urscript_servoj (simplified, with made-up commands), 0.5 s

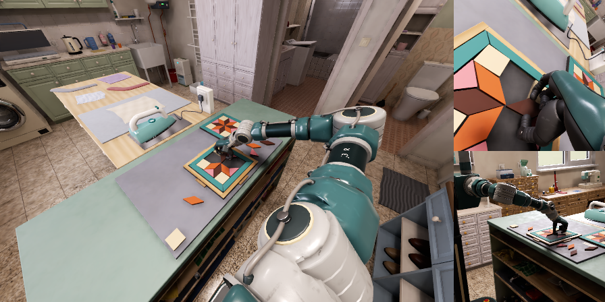R joints 42 92 -65 104 72 -32 20, 464 -446 28, -1 -1 -100, 100 4 -1, 17, tips 17 24 107, 17 68 108, 6 45 63, -10 43 56, -22 42 51. Torso joints 729. Base. Head -48 44. Camera 106 -68 574, 48 -53 -70, -75 -66 0
servoj([0.7366, 1.6125, -1.1414, 1.8218, 1.2510, -0.5554, 0.3563])
rq_move(209)
set_thumb([0.017, 0.024, 0.107])
set_index([0.017, 0.068, 0.108])
set_middle([0.006, 0.045, 0.063])
set_ring([-0.010, 0.043, 0.056])
set_little([-0.022, 0.042, 0.051])
set_torso([0.729])
set_base([0.000, 0.000, 0.0000])
set_head([-0.8438, 0.7670])

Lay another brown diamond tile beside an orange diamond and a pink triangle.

servoj([0.7863, 1.6875, -1.1813, 1.8072, 1.3359, -0.5513, 0.3245])
rq_move(180)
set_thumb([0.016, 0.016, 0.107])
set_index([0.016, 0.078, 0.108])
set_middle([0.006, 0.043, 0.071])
set_ring([-0.010, 0.041, 0.064])
set_little([-0.021, 0.040, 0.057])
set_torso([0.726])
